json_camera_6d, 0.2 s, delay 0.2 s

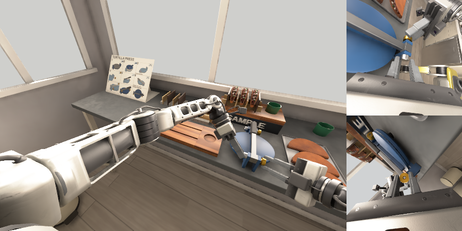R 321 163 431, -42 -16 89, -27 96 5, 24. L 249 138 467, 47 87 -17, -42 5 -91, 26. Base. Head 24 34. Camera 437, 0 -83 -56
{"right": {"position": [0.321, 0.163, 0.431], "rotation": [0.868, 0.221, 0.444, -0.271, 0.961, 0.051], "gripper": 0.024}, "left": {"position": [0.249, 0.138, 0.467], "rotation": [0.779, -0.495, -0.385, -0.418, 0.049, -0.907], "gripper": 0.026}, "base": [0.000, 0.000, 0.000], "head": [0.424, 0.598]}

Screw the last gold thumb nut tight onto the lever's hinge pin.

{"right": {"position": [0.320, 0.163, 0.433], "rotation": [0.796, 0.433, 0.424, -0.373, 0.901, -0.220], "gripper": 0.000}, "left": {"position": [0.248, 0.138, 0.468], "rotation": [0.694, -0.452, -0.560, -0.463, 0.316, -0.828], "gripper": 0.014}, "base": [0.000, 0.000, 0.000], "head": [0.423, 0.598]}
